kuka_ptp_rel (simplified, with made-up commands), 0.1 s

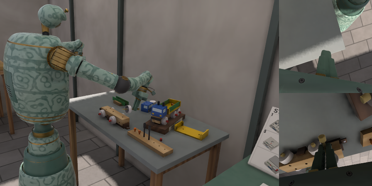R joints 66 33 -63 66 126 -134 -93, 494 -270 93, -37 4 -93, -13 -99 0, 5. L joints 72 72 -65 109 141 -113 -46, 393 326 223, -17 -30 -94, -87 49 0, 0. Torso joints 355. Base. Camera -384 -1382 658, 60 74 -31, 78 -62 4

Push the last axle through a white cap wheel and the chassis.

R: PTP_REL {A1 -0.15, A2 -0.14, A3 0.05, A4 -0.04, A5 -0.36, A6 -0.48, A7 -1.47}
R: GRIP(0.0)
